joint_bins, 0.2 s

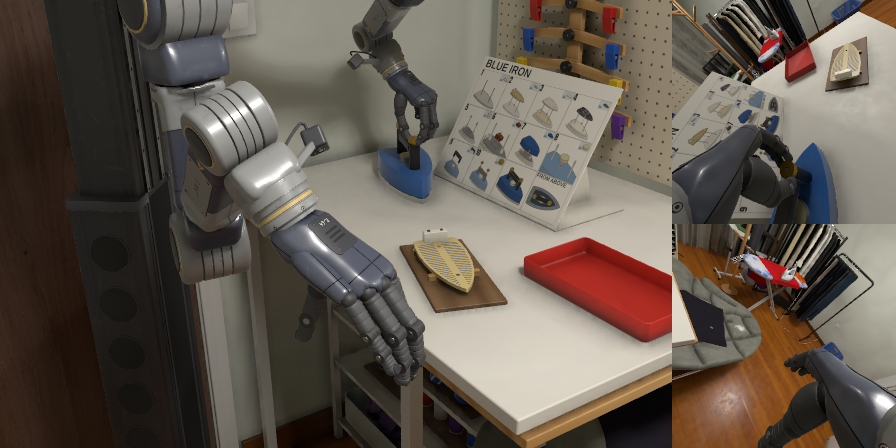R joints 40 4 20 127 23 -100 -31, 302 -420 1040, 0 0 -100, 94 -34 0, 96, tips 15 -12 123, 21 106 124, 4 106 125, -13 107 122, -28 104 102. L joints 36 82 120 76 -68 -91 -150, 297 531 948, 1 0 -100, -87 49 -1, 19, tips 15 -30 124, 24 -64 125, 7 -63 125, -10 -40 62, -21 -40 56. Torso joints 719. Base. Camera 394 -1030 1441, -16 90 -41, 99 16 -4

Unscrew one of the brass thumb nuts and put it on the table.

128 128 128 128 128 128 128 255 128 128 128 128 128 128 128 128 128 128 128 128 128 128 128 118 138 145 165 164 159 162 10 128 126 127 128 129 128 128 128 128 128 128 127 128 128 127 128 128 128 128
